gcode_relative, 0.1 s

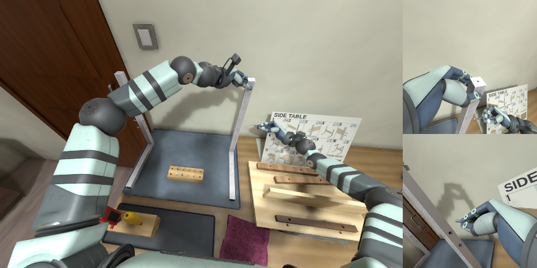R 619 -229 239, 3 100 -8, 100 -2 9, 0, tips 14 35 104, 20 39 105, 5 39 105, -8 36 47. L 624 -125 446, -2 -87 -49, -100 2 -1, 19, tips 13 -22 104, 20 -54 106, 5 -54 105, -8 -36 47. Base. Head 6 48. Camera 135 6 699, 67 7 -74, 10 -100 0

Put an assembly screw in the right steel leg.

T1 G91 G1 X-0.6 Y3.2 Z-2.7 A-0.7 B0.0 C1.0 S0.0
T2 G91 G1 X0.0 Y0.0 Z0.0 A0.0 B0.0 C0.0 S3.9
